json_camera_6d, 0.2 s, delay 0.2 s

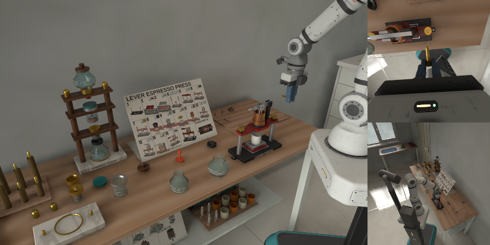R 453 -99 1143, 2 88 47, 85 -27 45, 13. Base. Camera 717, -2 -88 -47
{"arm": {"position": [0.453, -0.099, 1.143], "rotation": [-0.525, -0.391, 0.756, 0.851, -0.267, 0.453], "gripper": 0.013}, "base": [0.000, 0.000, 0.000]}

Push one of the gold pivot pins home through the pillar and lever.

{"arm": {"position": [0.416, -0.060, 1.142], "rotation": [-0.525, -0.391, 0.756, 0.851, -0.265, 0.454], "gripper": 0.000}, "base": [0.000, 0.000, 0.000]}
